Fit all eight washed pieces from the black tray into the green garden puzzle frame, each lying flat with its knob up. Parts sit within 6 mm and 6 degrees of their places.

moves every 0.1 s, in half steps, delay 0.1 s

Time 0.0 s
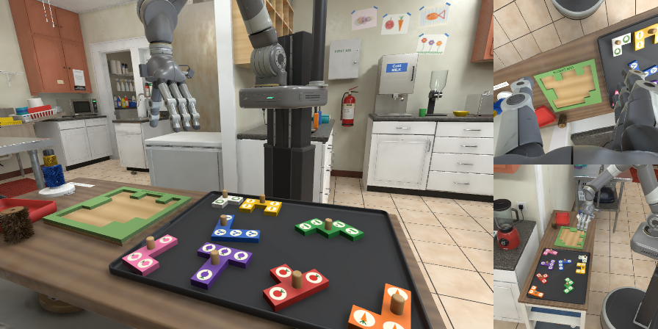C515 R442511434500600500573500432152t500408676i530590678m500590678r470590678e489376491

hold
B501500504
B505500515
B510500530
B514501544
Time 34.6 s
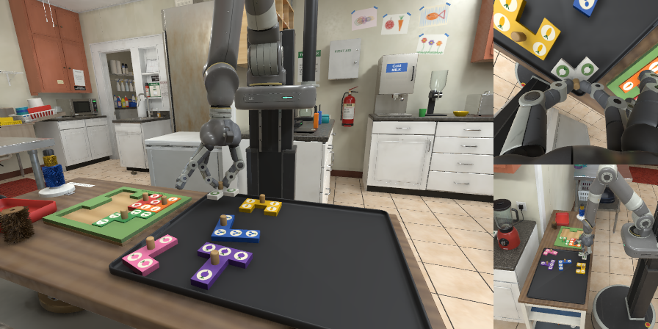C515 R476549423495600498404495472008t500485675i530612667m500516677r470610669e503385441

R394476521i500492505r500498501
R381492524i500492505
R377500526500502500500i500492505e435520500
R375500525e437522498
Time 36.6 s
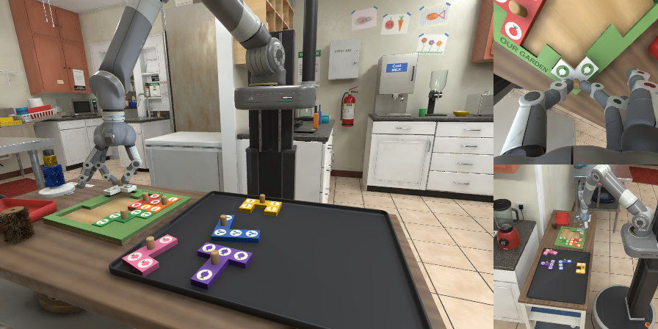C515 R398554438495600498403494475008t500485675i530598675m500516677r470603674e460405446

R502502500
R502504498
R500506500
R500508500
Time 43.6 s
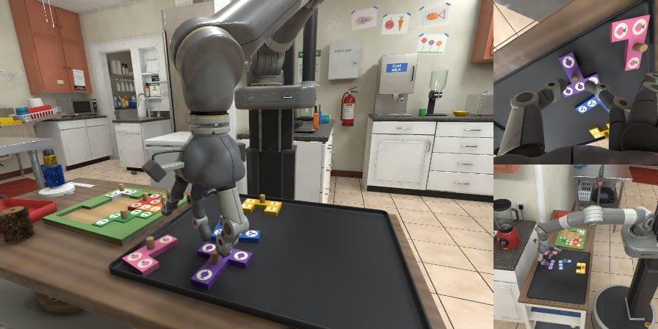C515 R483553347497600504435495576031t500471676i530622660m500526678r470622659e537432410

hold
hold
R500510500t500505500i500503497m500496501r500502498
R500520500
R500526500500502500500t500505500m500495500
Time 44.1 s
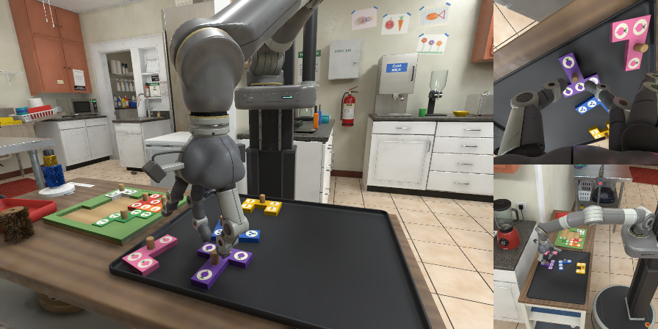C515 R483554347497600504435495576028t500473676i530622660m500525678r470622660e537433410

R500524500t500505500m500494500r500503497
R500516500t500505500m500494500
R500508500t500505500m500495500
Rt500505500m500494500
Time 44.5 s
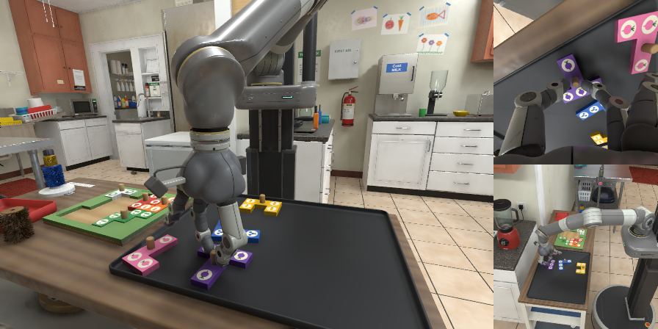C515 R483559347497600504436495577016t500479676i530621660m500518678r470621661e536436409

Rt500505500m500494500
R500500500t500501500m500498499
R498500500t500507497i500502498m500488495r500502498
R498494500t500514494i500498502m500478489r500498501
R495482503t500519491i500494505m500471485r500495504
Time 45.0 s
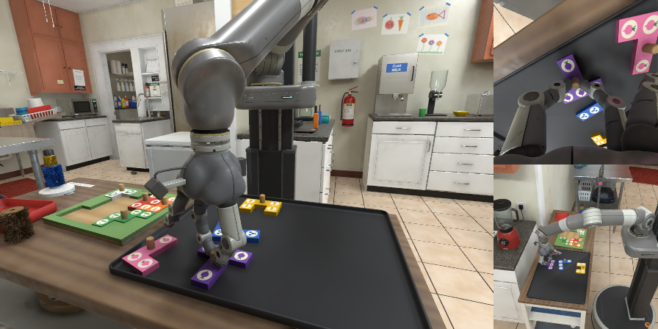C515 R483559347497600504436495577010t500482676i530620661m500515678r470620661e536435409

R484458511t500518492i500492506r500494505
R469442523t500518492i500492506r500495503
R444446538i500494504r500496502
R423462553i500494504r500497502e470462509
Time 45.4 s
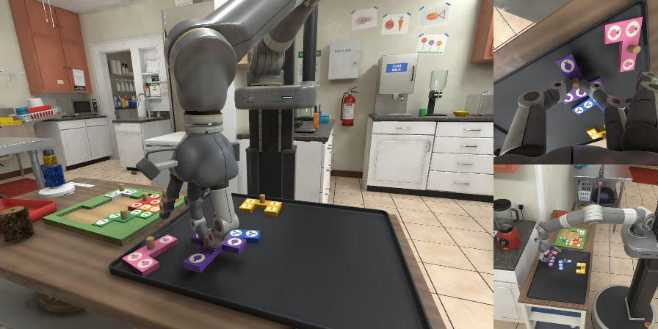C515 R478549350497600504436495577008t500483675i530612668m500515678r470610668e534427412

R403480563i500495503r500492505e456474504
R395492570i500494503r500492505
R390498575i500495503r500495503
R390500575i500495503r500497501
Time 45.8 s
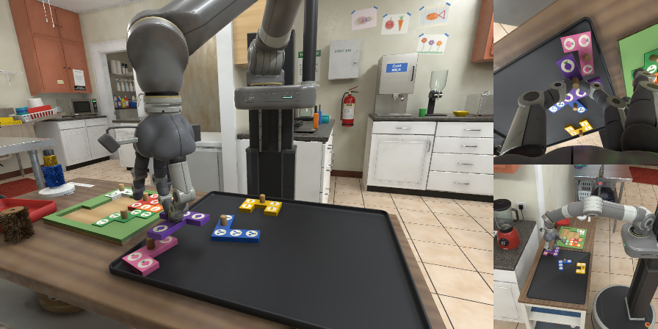C515 R456545365497600504436495577008t500483675i530605672m500515678r470603673e522421412

R390500575i500495503r500498501
R392500573
R392498573i500498501r500496502
R392500573r500497501
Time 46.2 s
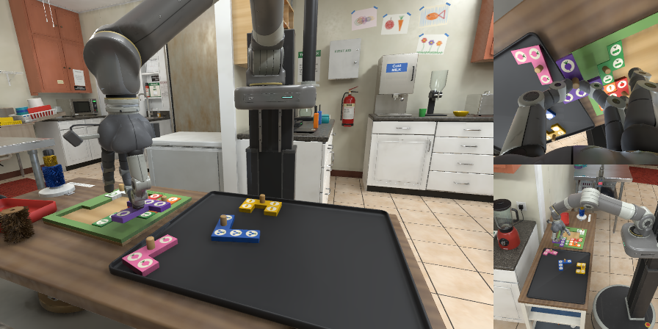C515 R432545381497600504436495577008t500483675i530600675m500515678r470601674e504419414

R402502567
R416508557i500499500r500498501
R439522541r500497501
R460538527
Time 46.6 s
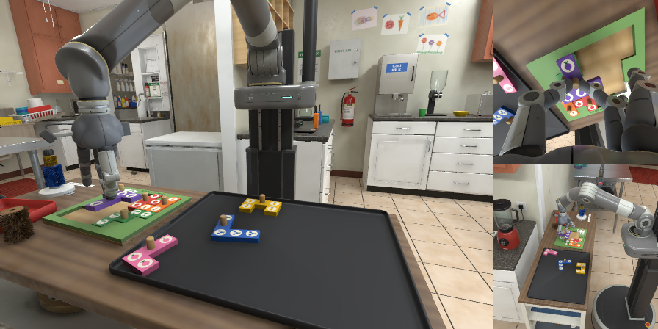C515 R411547395497600504436495577008t500483675i530599675m500515678r470597675e489422416

R479536512i500498501
R493524505
R502510502
hold
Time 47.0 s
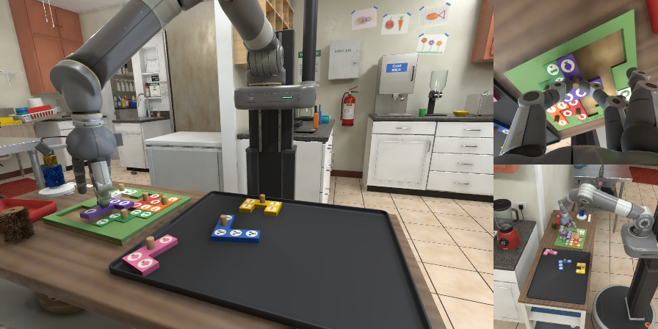C515 R407554398497600504436495577008t500483675i530597676m500515678r470595676e486426416

hold
hold
R500502500502502500500
R500504500504502499500
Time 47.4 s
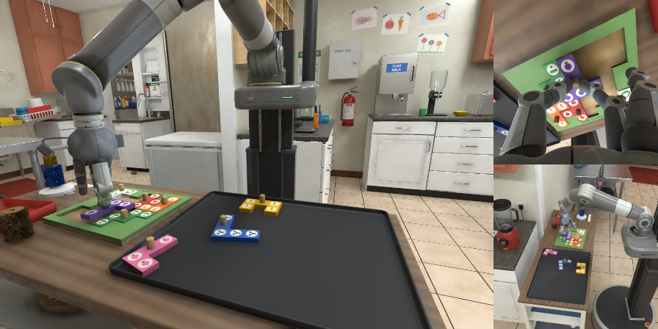C515 R407554398497600505437495577008t500483675i530597676m500515678r470595676e486426416

R500508500
R500508500
R500510500
R500512500
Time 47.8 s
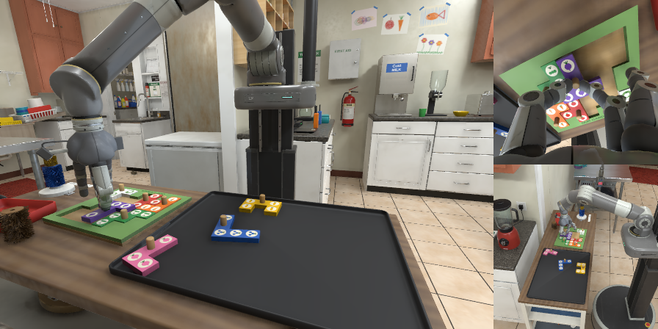C515 R407556398498600506437494577008t500483675i530597676m500515678r470595676e486428415

R500512498
R502508498
hold
hold
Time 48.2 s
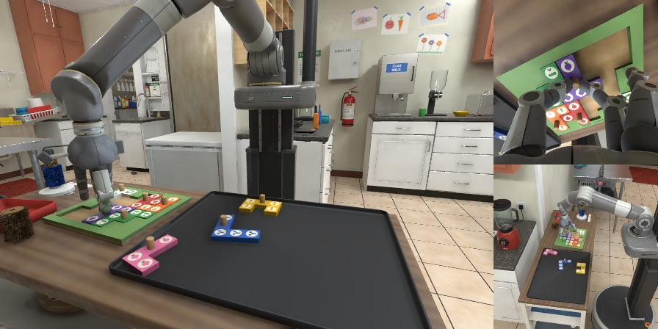C515 R408558397498600506437494577008t500483675i530597676m500515678r470595676e485429415

R500500500
hold
Rt500514494i500499500m500478490
R500502500t500505498m500492497
Rt500499500i500501500m500501500
Rt500498500i500501500m500502500
R500498500t500497500m500503500
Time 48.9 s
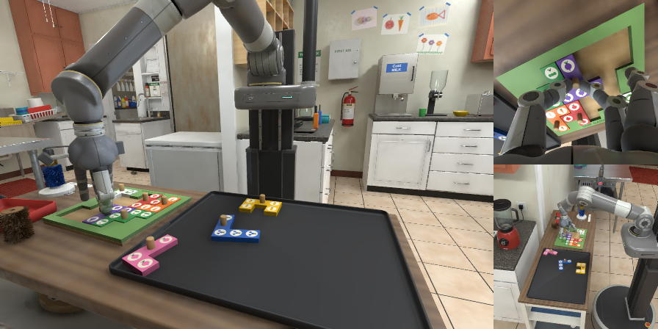C515 R408558397498600506437494577012t500481675i530597676m500517678r470595676e485429415

R500492500t500496500m500503500
R502484498t500490500i500513492m500510500r500514492
R509466494t500492500i500520487m500508500r500517491e518482499
R517452485i500520487r500517490e531474500
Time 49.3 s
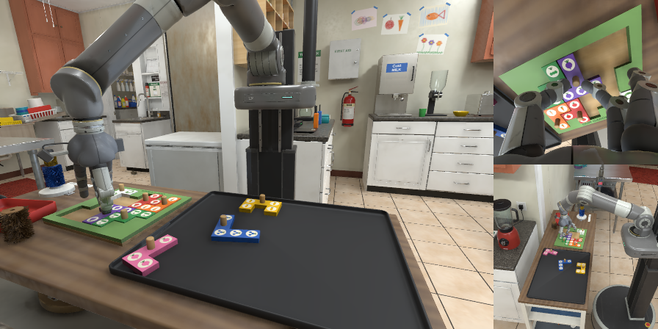C515 R408554397498600506437494577027t500474676i530607670m500524678r470605671e487427415

R534460470i500515490r500514490
R551476455500498500500i500510493r500513490
R569488438i500506495
R583496426500500500500
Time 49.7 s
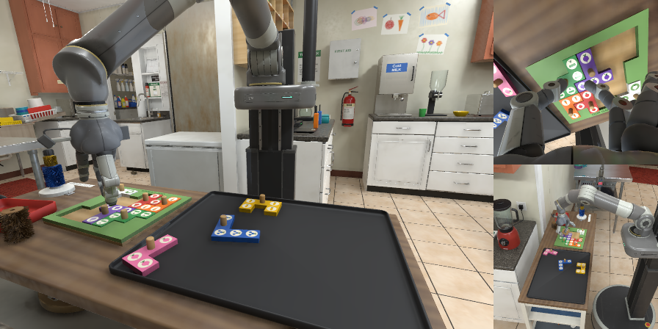C515 R419547387497600505436494577031t500472676i530623659m500526678r470621659e497423414

R589500419498500500500i500502498r500503498
R591502419i500503497
R586500423r500501499
R579502427
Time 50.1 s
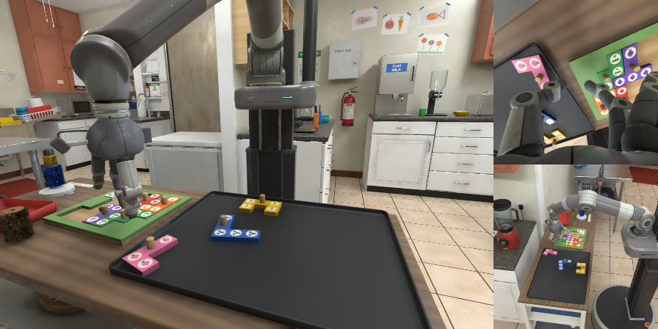C515 R439547369497600505436495577031t500472676i530622659m500526678r470625657e511425411

R564512443
R544522460498498502500r500504497
R524524478r500503497
R512518490r500503497
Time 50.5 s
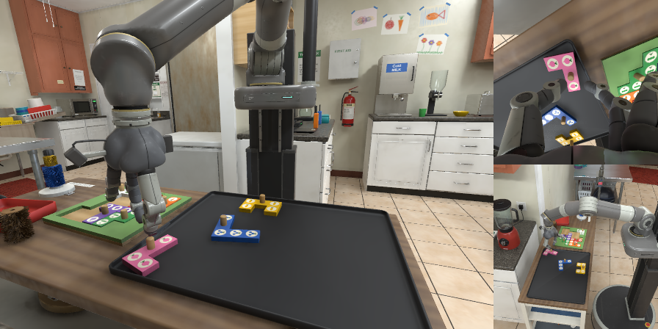C515 R450551360496600504436494576031t500472676i530622659m500526678r470623658e518429409

hold
hold
hold
R500500500
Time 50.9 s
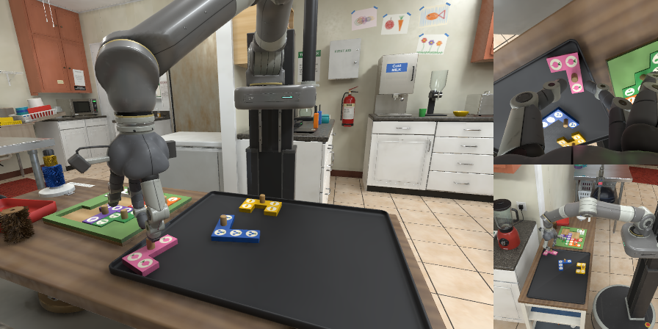C515 R450552359496600504436495576031t500472676i530622659m500526678r470624657e518430409

R500502500t500503500i500503498m500496500
R500510498t500504500m500495500
R500518498t500504500m500495500
R500524500t500504500m500495500
R500524500t500504500m500495500
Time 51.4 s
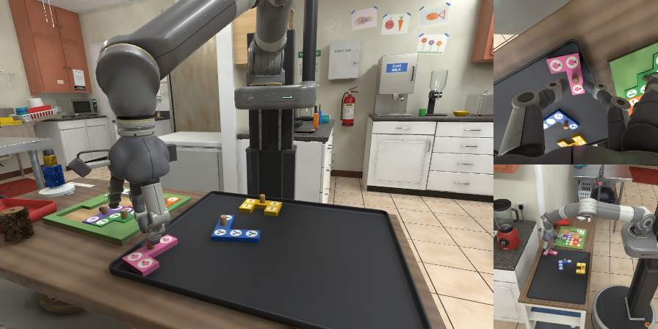C515 R450555359497600504436495576023t500475675i530624657m500522678r470624657e517432408

R500518500t500504500m500495500
R500510500t500504501m500495500
Rt500504501m500495500
Rt500504500m500494500
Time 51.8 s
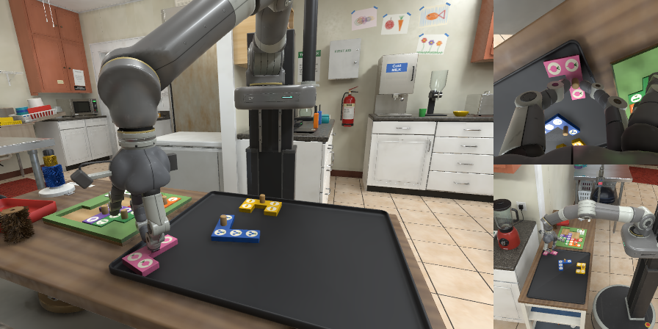C515 R450559359496600504436495576013t500479676i530624657m500516678r470624657e516434408

Rt500503499m500495498
Rt500510496i500495505m500484493r500495504
R500492500t500517492i500493506m500475487r500493506
R500480502t500519491i500493506m500472485r500492506
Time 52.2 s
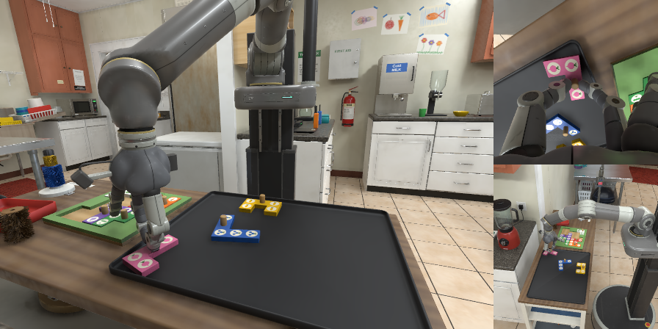C515 R450558359496600504436495576009t500481676i530622660m500514678r470621660e517433408

R494458511500492500500t500519492i500490508m500472486r500492506e506470509
R487444524500482500500i500493505r500492506e501456515
R474446542500468500500r500492505
R459460564502452500500i500497502r500492505
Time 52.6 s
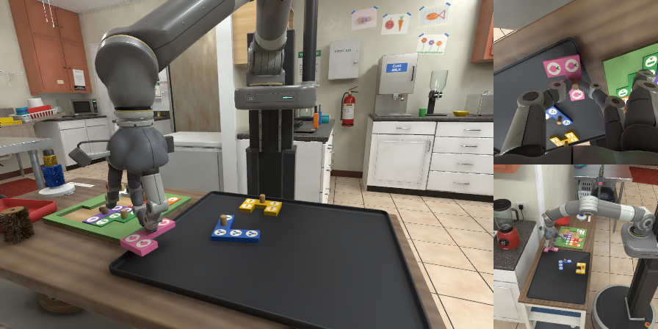C515 R447548364496600503425495566008t500482675i530608670m500514678r470611667e516424411

R448480582502438498500r500492505
R442494593500428498500r500492505
R441498597500424500500r500492505
R441498599500422500500r500492504
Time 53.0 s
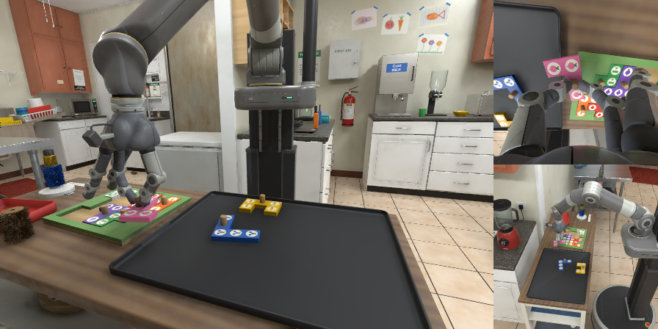C515 R435545384495600500402495519008t500482675i530606672m500514678r470602673e502410420

R441500599502422500500
R439500598502424500500
R439498598500424498500r500497501
R441498597500424498500
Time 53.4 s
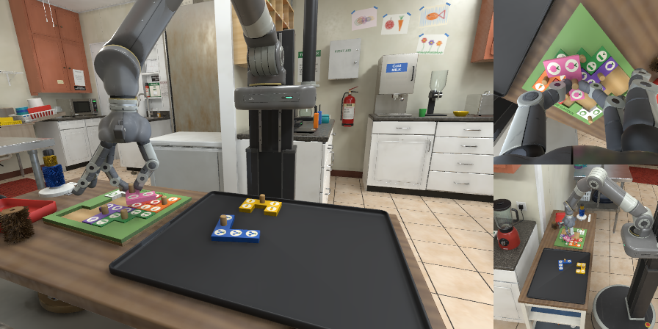C515 R421545406496600498408495460008t500482675i530606672m500514678r470596676e482400433

R447502588500430500500
R455508575500442500500
R468522551502460500500
R480538533502476500500
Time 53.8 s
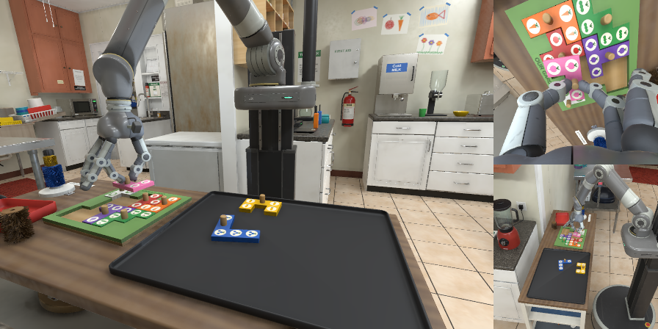C515 R411548422497600496435495425008t500482675i530606672m500514678r470594676e467398446

R491538515500488500500
R497524506500496500500
R500510502
hold
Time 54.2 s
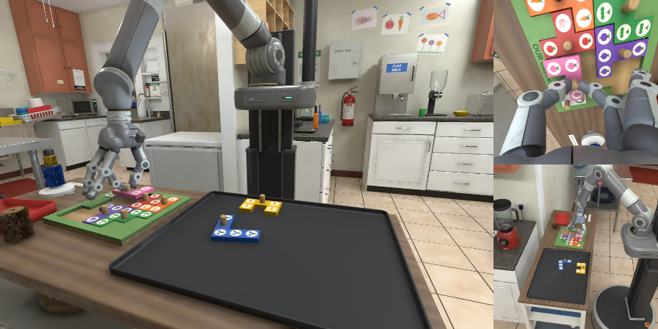C515 R410554424497600496439495421008t500482675i530606672m500514678r470594676e462402446

hold
hold
R500500498498496500500
R498500498496492499500
